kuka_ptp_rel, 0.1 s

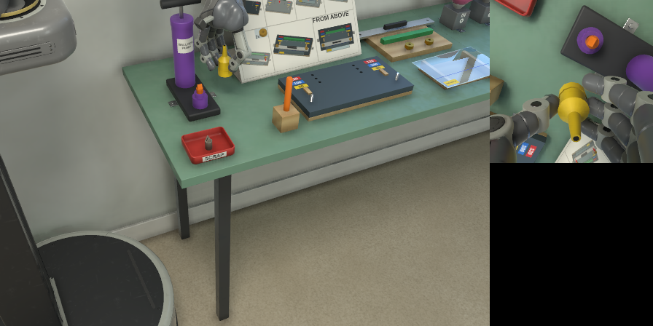R joints 17 45 26 116 -50 32 -79, 530 46 134, 1 0 -100, -36 93 0, 28, tips 0 -25 175, 30 21 177, 0 27 178, -30 22 177. Torso joints 909. Base. Camera 27 -953 792, 37 65 -67, 88 -47 3

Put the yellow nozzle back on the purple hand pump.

PTP_REL {A1 1.94, A2 0.27, A3 2.02, A4 0.98, A5 -2.32, A6 0.65, A7 -8.79}
GRIP(13.0)
